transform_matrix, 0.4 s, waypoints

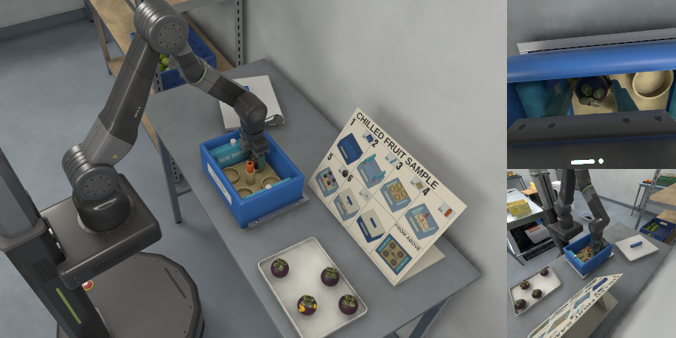R 543 -97 51, 8 0 -100, -12 -99 -1, 60. Base. Camera -70 -905 1130, 40 54 -74, 80 -60 0
matrix: 0.989 -0.124 0.084 0.543 -0.124 -0.992 -0.005 -0.097 0.084 -0.006 -0.996 0.051; gripper: 0.060
base: 0.000 0.000 0.000

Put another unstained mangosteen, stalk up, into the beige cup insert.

matrix: 0.989 -0.124 0.082 0.543 -0.124 -0.992 -0.007 -0.096 0.083 -0.003 -0.997 0.058; gripper: 0.067
